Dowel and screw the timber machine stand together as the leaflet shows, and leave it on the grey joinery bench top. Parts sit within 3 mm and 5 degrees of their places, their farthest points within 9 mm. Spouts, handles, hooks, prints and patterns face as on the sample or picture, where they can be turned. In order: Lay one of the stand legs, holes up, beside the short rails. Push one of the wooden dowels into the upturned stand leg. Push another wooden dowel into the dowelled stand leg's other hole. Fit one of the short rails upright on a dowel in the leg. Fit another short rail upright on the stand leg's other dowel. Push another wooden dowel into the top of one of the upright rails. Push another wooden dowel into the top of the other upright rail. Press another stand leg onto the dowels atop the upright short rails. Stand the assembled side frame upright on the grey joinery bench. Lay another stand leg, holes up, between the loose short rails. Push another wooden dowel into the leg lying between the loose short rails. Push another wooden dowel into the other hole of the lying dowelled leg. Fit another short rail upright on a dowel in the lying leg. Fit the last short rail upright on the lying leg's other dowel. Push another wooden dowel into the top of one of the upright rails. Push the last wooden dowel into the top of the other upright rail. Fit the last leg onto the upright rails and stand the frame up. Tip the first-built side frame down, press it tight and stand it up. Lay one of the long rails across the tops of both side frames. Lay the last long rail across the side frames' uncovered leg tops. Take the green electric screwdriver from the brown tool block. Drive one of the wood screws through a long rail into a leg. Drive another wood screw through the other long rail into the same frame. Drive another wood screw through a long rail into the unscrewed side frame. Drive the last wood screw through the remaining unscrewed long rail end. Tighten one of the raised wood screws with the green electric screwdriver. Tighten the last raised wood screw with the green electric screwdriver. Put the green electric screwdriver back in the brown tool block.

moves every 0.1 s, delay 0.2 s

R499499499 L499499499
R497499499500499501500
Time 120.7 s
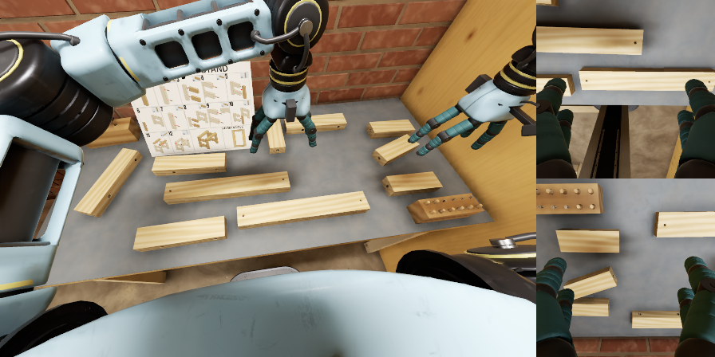C559 R598577319500600500401500487112t519434631i519566631m481566631r481434631e606500246 L505576320500600500599500514112t519566631i519434631m481434631r481566631e434531293

R489500501501496503500
R474501504502491507500
R455501507504483513500e508511509
R435498510507475519500e511514511
R422490513511468525500e511516512
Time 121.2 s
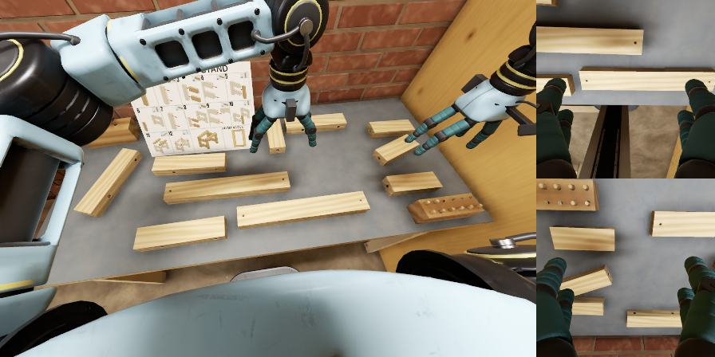C559 R595578320497600501402497482112t519434631i519566631m481566631r481434631e607501246 L505576320500600500599500514112t519566631i519434631m481434631r481566631e434531293

R416479516517466529500e511516512
R418467519523466531500e508514510 L499500498
R423455524530469531500e506510508
R429444528537472531500e503506506
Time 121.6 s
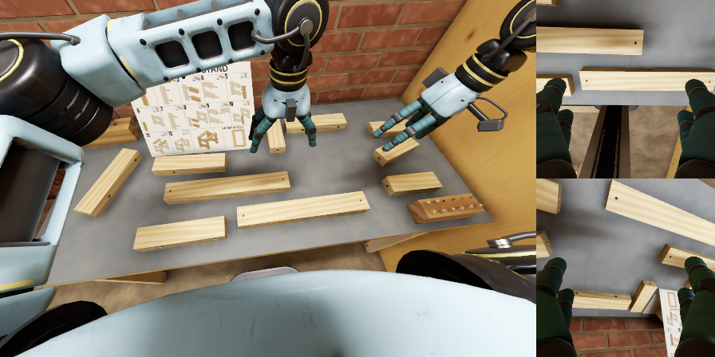C559 R566574326465593507421475444112t519434631i519566631m481566631r481434631e610507251 L505576320500600500599500513112t519566631i519434631m481434631r481566631e434531293

R436433533543477530500e502504506
R444423536548482528500e501503506
R453415538551488525500e502504506
R464410538553496522500e501504507
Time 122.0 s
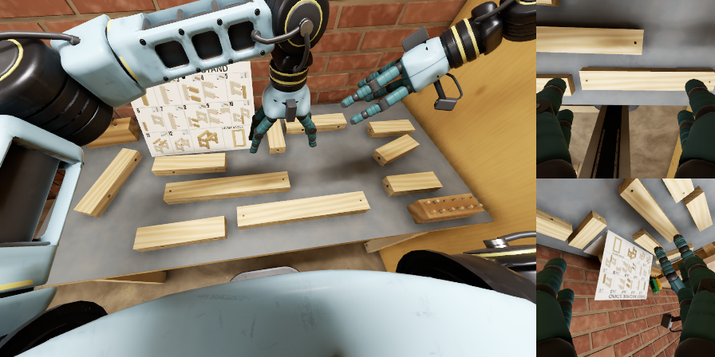C559 R541554336431568525453484413112t519434631i519566631m481566631r481434631e610507253 L505576320500600500599500514112t519566631i519434631m481434631r481566631e434531293

R476409538553504518500e501504507
R490412538551512513500e501504507
R503419537546518507500e501504508
R513431535539524501500e501505508
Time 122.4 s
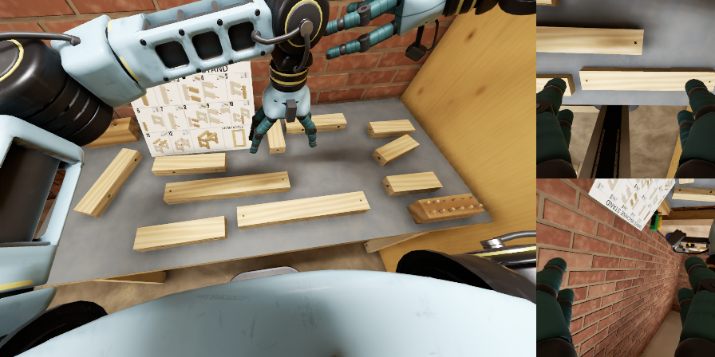C559 R529526349417530547459523412112t519434631i519566631m481566631r481434631e610507255 L505576320500600500599500513112t519566631i519434631m481434631r481566631e434531293

R520445531531527495500e501505508
R524460526523528490500e501505508
R524475520514527484500e502505508
R521491514506523479500e501505508
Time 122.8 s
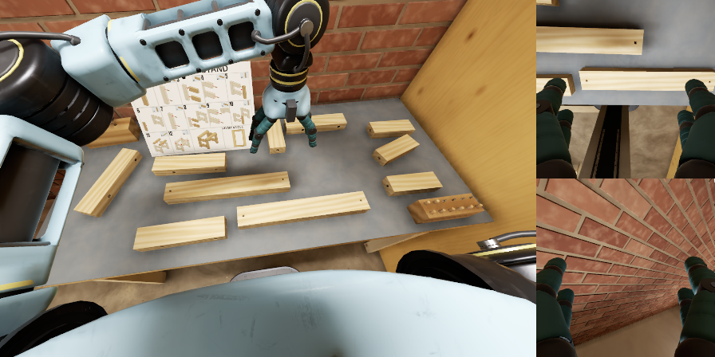C559 R533499364434497575439561449112t519434631i519566631m481566631r481434631e610507257 L505576320500600500599500513112t519566631i519434631m481434631r481566631e434531293

R516504507498518475500e501505508
R510512501493511474500e500503508
R504518494490505473500e499501507
R498523489488499473500e498499506
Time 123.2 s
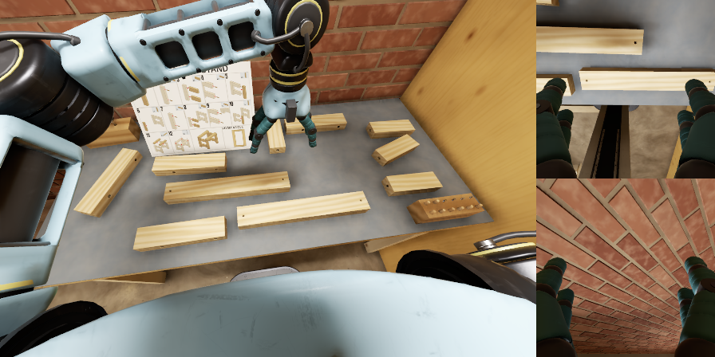C559 R541496369456504589446579469112t519434631i519566631m481566631r481434631e610509260 L505576320500600500599500513112t519566631i519434631m481434631r481566631e434531293

R493525484488494474500e497498505
R490525482488490476500
R489522481489488479500
R489519481490487482500
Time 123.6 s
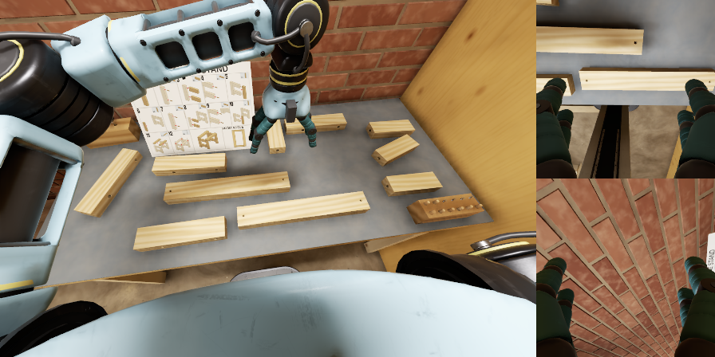C559 R541504366460527588470586460112t519434631i519566631m481566631r481434631e610509261 L505576320500600500599500513112t519566631i519434631m481434631r481566631e434531293

R489515482492488485500
R491511485494490489500
R493507489496492493500
R496503493
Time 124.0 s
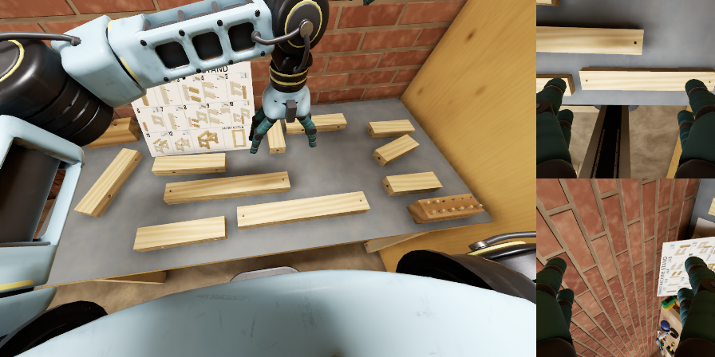C559 R537512359456548576499584446112t519434631i519566631m481566631r481434631e609509262 L505576320500600500599500514112t519566631i519434631m481434631r481566631e434531293

hold
hold
hold
hold
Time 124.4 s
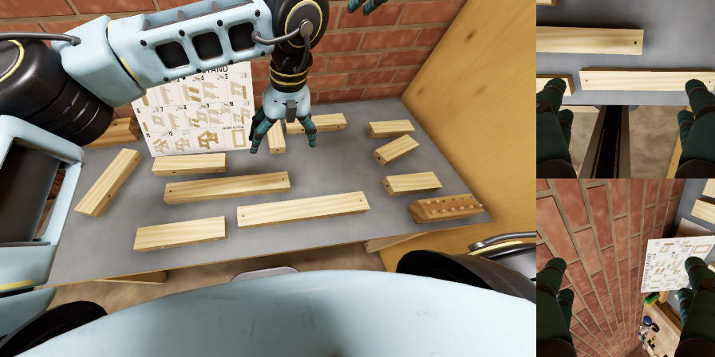C559 R536514357455552572505582444112t519434631i519566631m481566631r481434631e609509263 L505576320500600500599500514112t519566631i519434631m481434631r481566631e434531293

hold
R498499498
hold
hold
R498499498
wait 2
R499499498
hold
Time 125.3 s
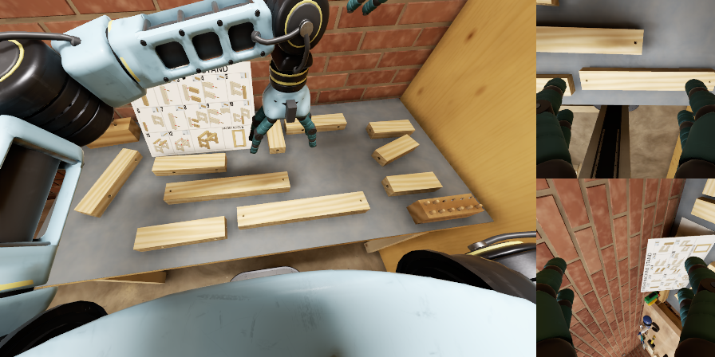C559 R536513357455552572505582444112t519434631i519566631m481566631r481434631e609509263 L505576320500600500599500514112t519566631i519434631m481434631r481566631e434531293

L503500497499499497500
L508501493497497493500e498500500
L516502487494493488500e494499499
L523501481490489483500e493498499
L531497476485485478500e491499499
L537492473480480474500e489500499
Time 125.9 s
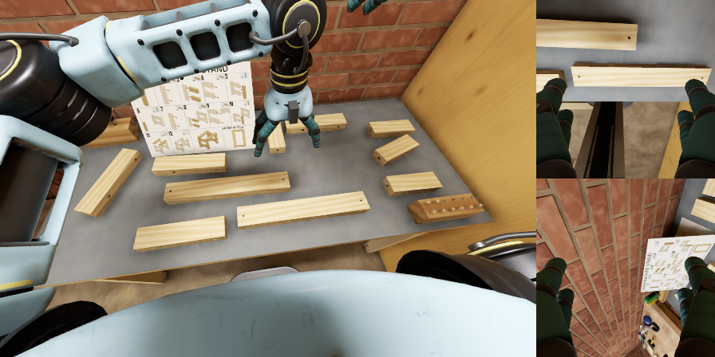C559 R536513357455552572505582444112t519434631i519566631m481566631r481434631e609509263 L510577317509599495598492519112t519566631i519434631m481434631r481566631e433531293

L543484471475475470500e486499498
L546474473469469468500e483498497
L546463478462462466500e480497496
L543453490455456466500e479499496
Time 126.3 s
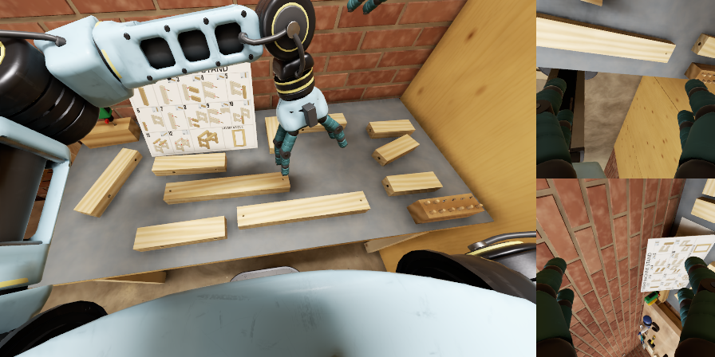C559 R536513357455552572505582444112t519434631i519566631m481566631r481434631e609509263 L524573308542588479584471546112t519566631i519434631m481434631r481566631e428530292

L537447506448450466500e477501495
L527445526442445467500e477502495
L513449546437441468500e476503494
L496461564432439469500e476505494
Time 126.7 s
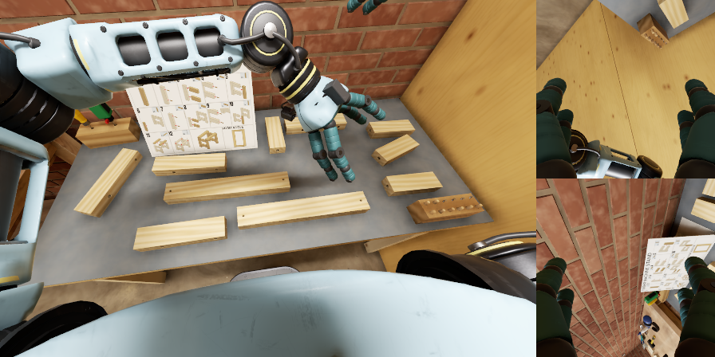C559 R536513357455552572505582444112t519434631i519566631m481566631r481434631e609509263 L539559304579555474543480588112t519566631i519434631m481434631r481566631e423529291

L478482577430437471500
L459508582428435474500
L442535578429433477500
L426559564432432481500
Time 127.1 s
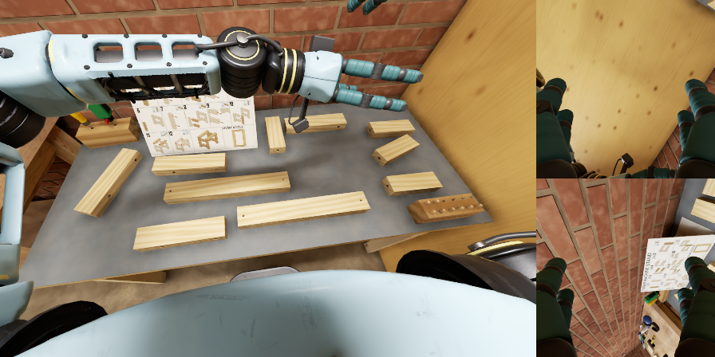C559 R536513357455552572505582444112t519434631i519566631m481566631r481434631e609509263 L539544329597513522474560576112t519566631i519434631m481434631r481566631e414529289

L412577544436432487500
L401588522441433493500
R499499498500500499500 L395591500447435500500
L393586480453439506500
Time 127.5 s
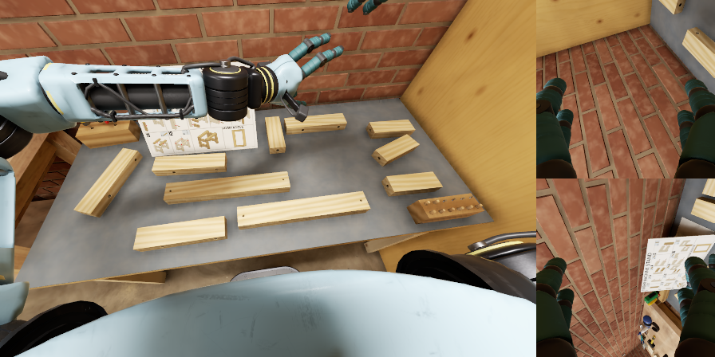C559 R536513357455552572505582444112t519434631i519566631m481566631r481434631e609509263 L513564351560536571468593480112t519566631i519434631m481434631r481566631e407534287

L396575465458445512500
R499499499 L403561455463451515500
L413548449467458517500
L426535449472465517500
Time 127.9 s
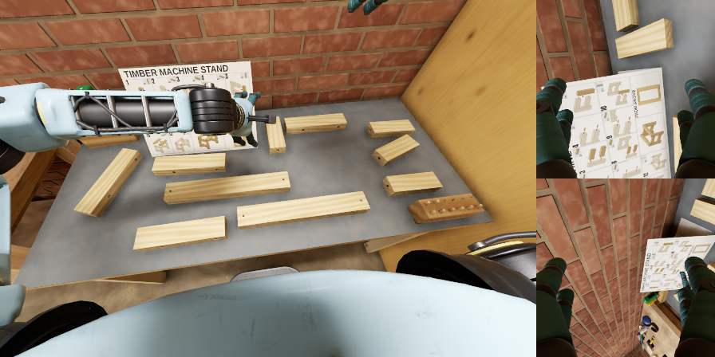C559 R536513357455553572506582444112t519434631i519566631m481566631r481434631e609509263 L476594345506577563500563423112t519566631i519434631m481434631r481566631e401539284

L439524453476473516500
L454515460481479513500
L468508470486485510500e495507497
L481504481491491507500e498506499
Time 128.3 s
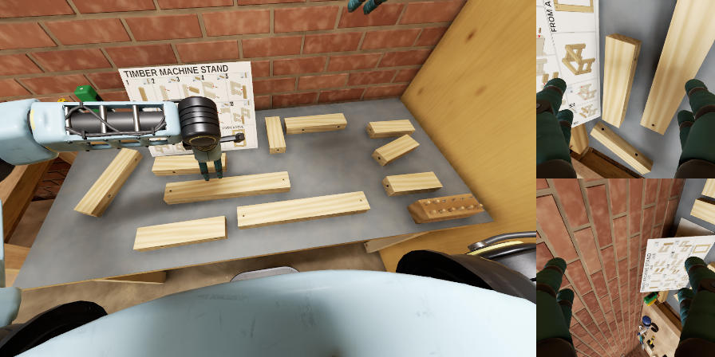C559 R536513357455553572506582444112t519434631i519566631m481566631r481434631e609509263 L452606330474590534523540411112t519566631i519434631m481434631r481566631e398541282

L491502491
hold
L499500498
hold
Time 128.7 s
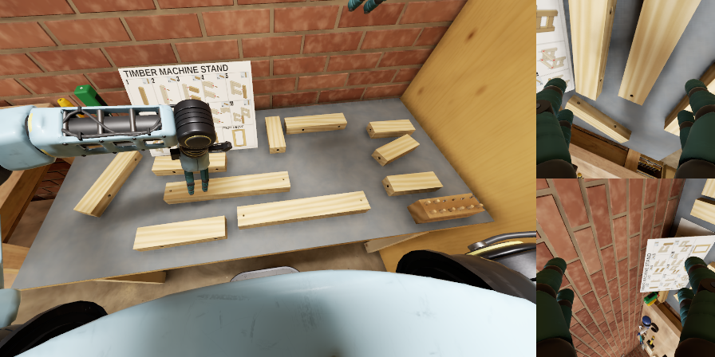C559 R536513357455553572506582444112t519434631i519566631m481566631r481434631e609508263 L443608322462591518531531410112t519566631i519434631m481434631r481566631e396542281

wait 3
L499499499
L499499498
hold
hold
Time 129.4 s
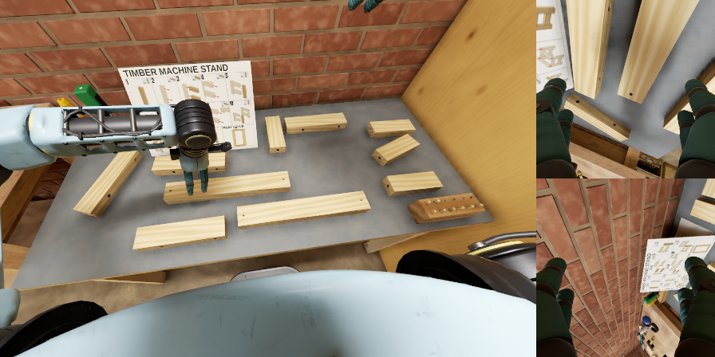C559 R536513357455553572506582444112t519434631i519566631m481566631r481434631e609508263 L443608321461590518531531410112t519566631i519434631m481434631r481566631e396542281

hold
L500499499
R499494498e499491499 L500495499e501496501
R499487498e499484499 L500487499e501488501
R499477498e499476500 L499478499e500480500
R500471498e498473501 L499470499e500474500
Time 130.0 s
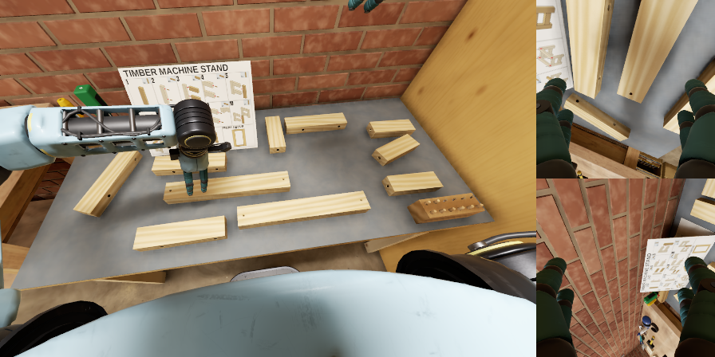C559 R536513357455553572506582443112t519434631i519566631m481566631r481434631e609507262 L443608321461590518531531410112t519566631i519434631m481434631r481566631e396542281

R500468499e498472502 L499468499e500473500
R499469499e498472502 L500470499e500473500
R499472499e499473501 L500473499e501474501
R499474499e499474501 L500475499e501474501
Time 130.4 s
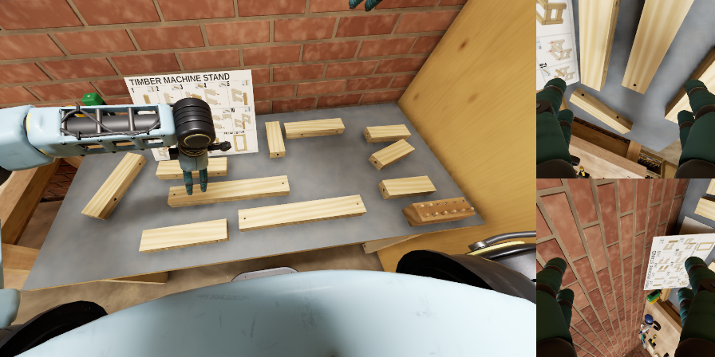C559 R536512357455553572506582444112t519434631i519566631m481566631r481434631e608506263 L443607321461590518531531410112t519566631i519434631m481434631r481566631e396541280

R500475498e500475500 L499475499e501475501
R500476498e500475501 L499476499e500476500
R500481498e501476500 L499481499e501478501
R499489498e501484501 L500489499
